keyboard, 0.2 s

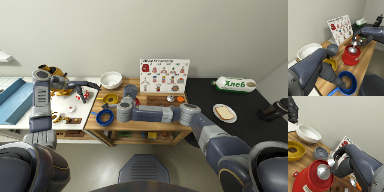R -96 509 386, 0 91 41, 1 -41 91, 37, tips 15 21 124, 24 73 125, 6 73 125, -10 41 61, -22 41 55. L -329 483 379, 48 82 -31, -55 0 -83, 96, tips 15 12 123, 21 -106 124, 4 -106 125, -13 -107 122, -28 -104 102. Base. Head 0 52. Camera 712, 0 79 61, 100 0 0

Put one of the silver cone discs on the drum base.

R> f11 w1 x15
